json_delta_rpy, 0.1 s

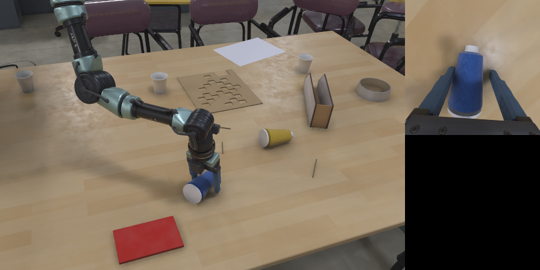R 343 -331 22, 15 13 -98, 64 -77 0, 64. Camera 60 -1050 784, 28 75 -60, 94 -33 3

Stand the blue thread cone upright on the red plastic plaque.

{"arm": {"position": {"x": -0.4, "y": 0.5, "z": 0.1}, "rotation": {"roll": -2.9, "pitch": 2.8, "yaw": -0.1}}}
